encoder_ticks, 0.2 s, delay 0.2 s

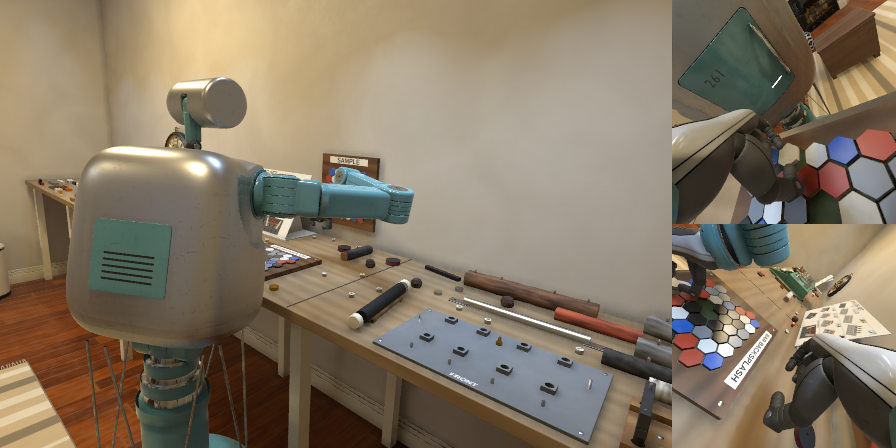R joints 93 62 -74 106 97 -59 -16, 543 -220 115, 2 4 -100, 54 84 4, 23, tips 16 21 106, 16 73 108, 6 43 74. L joints 87 4 -84 89 112 -98 -93, 348 -21 31, -4 0 -100, 100 -2 -4, 16, tips 17 -25 107, 18 -67 108, 7 -44 63. Torso joints 178. Base. Camera -766 -557 446, 95 20 -22, 22 -98 5
3111,2750,1209,3257,3151,1372,1865,23,16,21,106,16,73,108,6,43,74,3043,2096,1093,3061,3327,927,985,16,17,-25,107,18,-67,108,7,-44,63,178,0,0,2048

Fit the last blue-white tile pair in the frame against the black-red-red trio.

3111,2750,1209,3257,3151,1372,1865,23,16,21,106,16,73,108,6,43,75,3035,2096,1087,3056,3317,928,973,0,18,-36,102,19,-56,103,7,-45,63,178,0,0,2048
